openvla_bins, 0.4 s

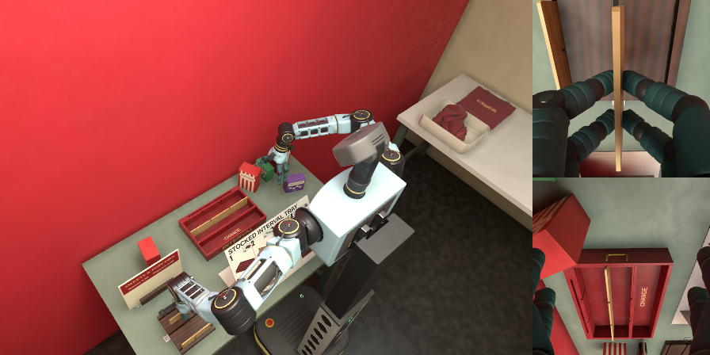R 28 -27 1755, -25 71 66, 64 63 -43, 112, tips 19 -66 131, 19 66 131, -19 66 131, -19 -66 131. L -290 478 1414, -9 61 79, -63 -65 43, 0, tips 19 5 130, 19 -8 130, -19 -7 131, -19 6 130. Base. Camera 1548, 9 -62 -78

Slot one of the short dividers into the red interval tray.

128 128 128 128 128 128 255 128 128 128 128 128 128 128 128 128 128 128 128 137 61 98 125 147 152 0 128 128 128 128 128 128 128 128 128 128 128 128 128 128 128
